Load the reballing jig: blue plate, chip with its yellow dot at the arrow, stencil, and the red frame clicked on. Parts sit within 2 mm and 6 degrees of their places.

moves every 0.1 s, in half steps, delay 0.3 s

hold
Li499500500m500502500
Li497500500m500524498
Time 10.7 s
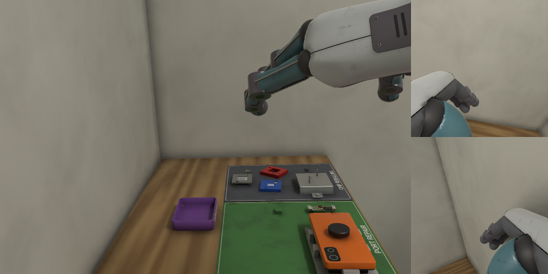C516 R639498501432563463436473572119t521486652i530630654m506630655e733575473 L535519357497554584600505500119t521513652i530370654m506370654e634579291

Li494500500m500554482
Li493500499m502565454
Lm503546449
Lm502519465
hold
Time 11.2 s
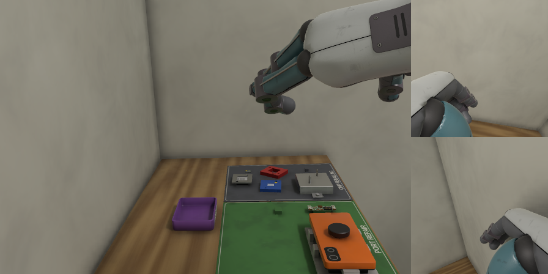C516 R639498501432563463436473572119t521486652i530630654m506630655e733575473 L535520357497554584600505500101t521514652i525371653m506413643e634579291

Lm500502492
Li499501500m500501494
L501506514498496499500t500497501i499504501
L503516536497488497500t500493501i500506500
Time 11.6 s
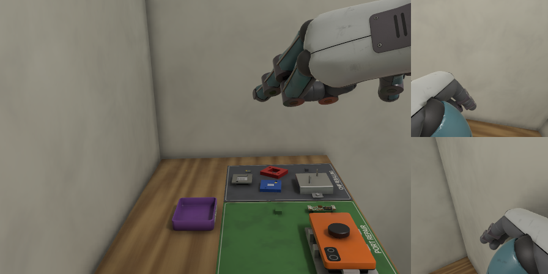C516 R639498501432563463436473572119t521486652i530630654m506630655e733575473 L535520357497554584600505500084t521514652i522374654m508445598e634579291

L502528561494480493500t500490501i500507499
L504538585489472490500t500490500i500508499
L503544598487468491500t500490500i500508499
L504548602489466490500t500490500i500509500
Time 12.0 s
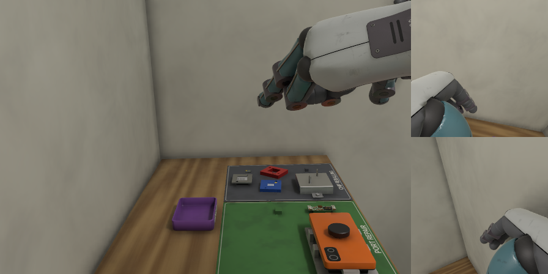C516 R639498501432563463436473572119t521486652i530630654m506630655e733575473 L535522362494556583600503506074t522508653i521382656m508446593e635580292

L504546600489466488500t500489500i500510495
L504546600487466489500t500490499i501510490
L504546602487466489500t501490493i501506492
L504548602489468488500t501489485i501504492
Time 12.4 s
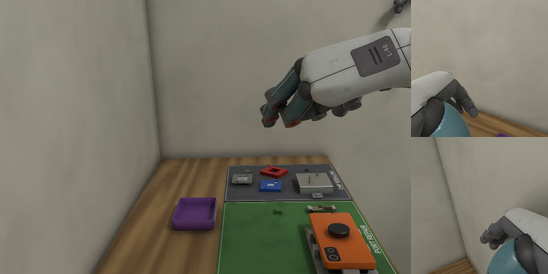C516 R639498501432563463436473572119t521486652i530630654m506630655e733575473 L535532382480563575596496529055t522495653i521393654m508446593e635583304

L502546602489468490500t501493495i500502500
L502546602487466489500t500493503i502509495m500500497
L502546602487466489500t500501499i500501497m500499500
L502546602487466489500t500499496i500499501
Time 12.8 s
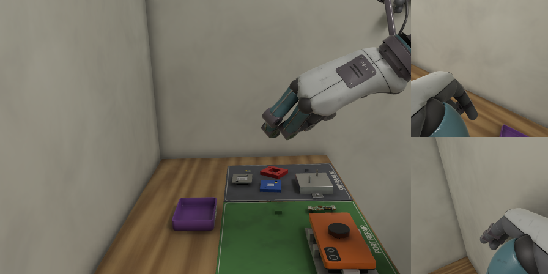C516 R639498501432563463436473572119t521486652i530630654m506630655e733575473 L536542403469571563585492551035t523480643i523404643m508446593e633585324

L502548602487466489500t500494495i500504501m500500498
L501548605487468489500t500503497i500499498m500500501e496466610
L501548605489468488500t500502499i500499499m500500501e495460608
L500546603489466488500t500496499i500503499m500500499e500452611
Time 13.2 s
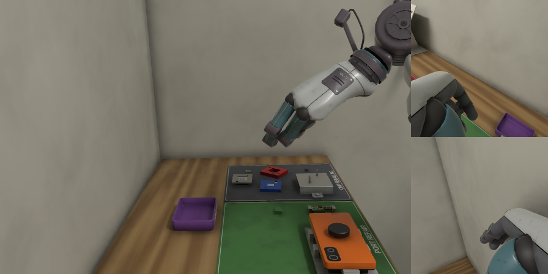C516 R639498501432563463436473572119t521486652i530630654m506630655e733575473 L536553425461579547569491572032t523478643i523406643m508445593e633582348

L500546603489466488500t500501497i500498499m500500501e503444615
L500546603489468490500t500498499i500502499m500500499e501432615
L502548600489470490500t501504498i500496499m500500501e487422600
L503546596489472490500e467408584
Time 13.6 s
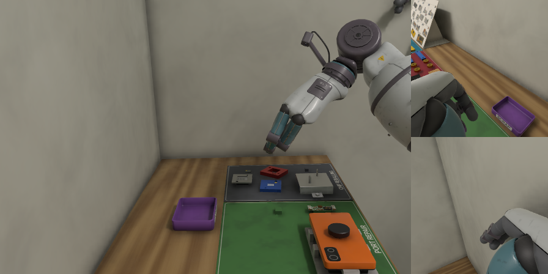C516 R639498501432563463436473572119t521486652i530630654m506630655e733575473 L536563446458586530548493587028t523475641i524409641m508445592e632574372

L500550578491474490500e461406567
L498562558494480491500t500501500e469420551
L497566538497488495500e478444530
L500562516e485476508
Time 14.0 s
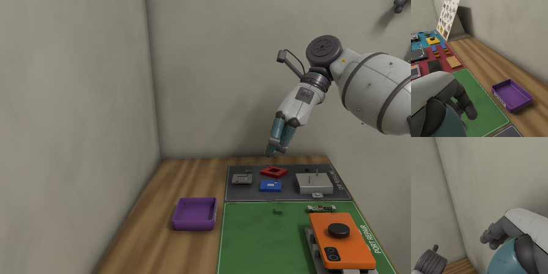C516 R639498501432563463436473572119t521486652i530630654m506630655e733575473 L537573467459590513527498596033t524479638i524406640m508446592e630557394

L501544504501500498500e490496494
L500524498
hold
hold
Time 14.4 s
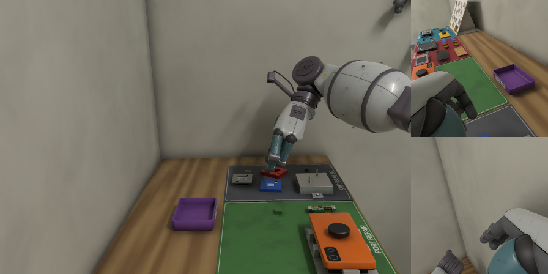C516 R639498501432563463436473572119t521486652i530630654m506630655e733575473 L537585474461592506519501598033t524479638i524405640m508446593e625544402

hold
L502514501e495500495
L505526503501500498500e492498494
L504532501e497502495
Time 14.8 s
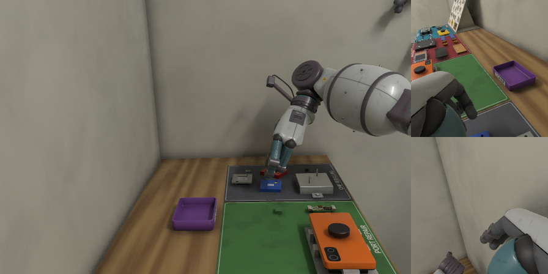C516 R639498501432563463436473572119t521486652i530630654m506630655e733575473 L537588473461592507519500598033t524479638i524405640m508446593e624544401

L502528501e502502500
L502526501e500502500
L502520501e498500499
L502512500e498500499
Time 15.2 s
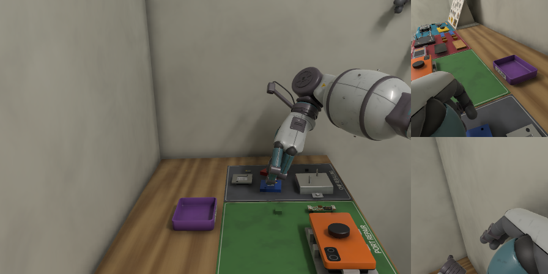C516 R639498501432563463436473572119t521486652i530630654m506630655e733575473 L538593474462592508519500598033t524479638i524405640m508446593e623544400

hold
L500500500
hold
Lt500498496i500501497
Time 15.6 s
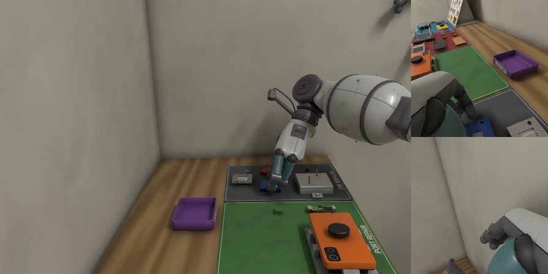C516 R639498501432563463436473572119t521486652i530630654m506630655e733575473 L538596474462592508519500598033t524479638i524405640m508446593e623544400

L499504502t501495495i501505496
L498508500t500495496
L498508500i501504498
L500508500t499499501i500503499
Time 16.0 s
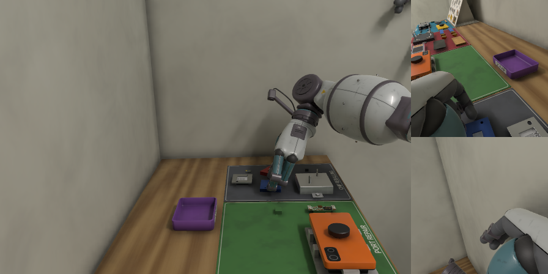C516 R639498501432563463436473572119t521486652i530630654m506630655e733575473 L538597474462592508519500598032t524478636i524406638m508446593e623544400

L500506500t500492500i501510497m500500497
L500502500t501485498i502516496m500501496
L500486500t502482496i503517495m500500496
L500468500t501482495i503517494m501500496
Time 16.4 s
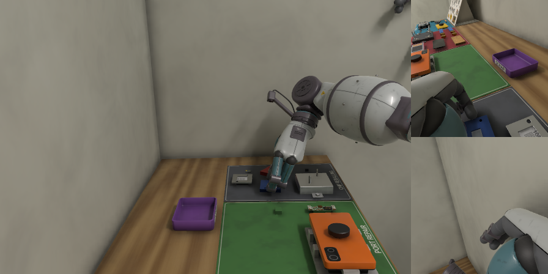C516 R639498501432563463436473572119t521486652i530630654m506630655e733575473 L538598474462592508519499598029t524476635i524408636m508446592e623544401

L500450500500502500500m501500496
L502446500500504500500m500500496
L503454497500514500500m500500496
L507466496500526498500
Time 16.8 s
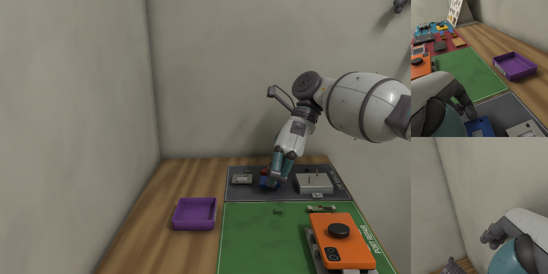C516 R639498501432563463436473572119t521486652i530630654m506630655e733575473 L538593474462592508519499598029t524476636i525408636m509446587e623544400

L509484496500534498500m500500496
L509494496500538500500
L511500495500538500500e486540435
L511500495500538500500m500499498
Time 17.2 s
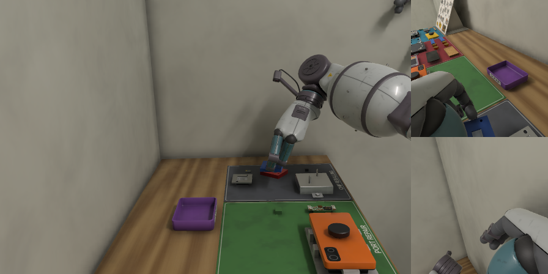C516 R639498501432563463436473572119t521486652i530630654m506630655e733575473 L539585474464593512529499596029t524476636i525408636m509446583e621547395

L509500496500538500500
L511502495500538500500
L512500497500538500500
L510500498502538500500
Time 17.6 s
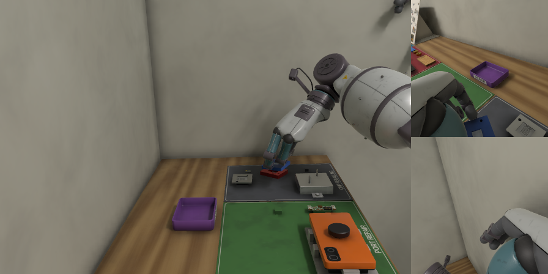C516 R639498501432563463436473572119t521486652i530630654m506630655e733575473 L541584473469593522558500582029t524476636i525408636m509445579e618556382

L507500496502538500500e483514440
L509500496500538500500e481510441
L509500496500538498500e482508445
L510502498501538498500
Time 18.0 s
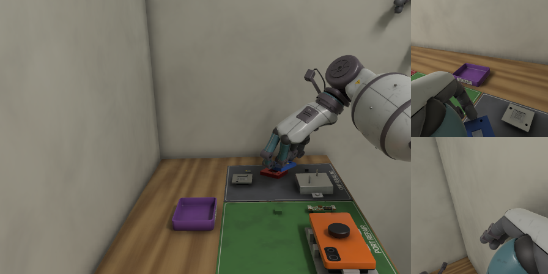C516 R639498501432563463436473572119t521486652i530630654m506630655e733575473 L544584473477593530578500562029t524476636i525408636m509445578e616561370

L508498498502538500500
L510498498502538500500t502481494
L510500498500540498500
L508500498500538498500
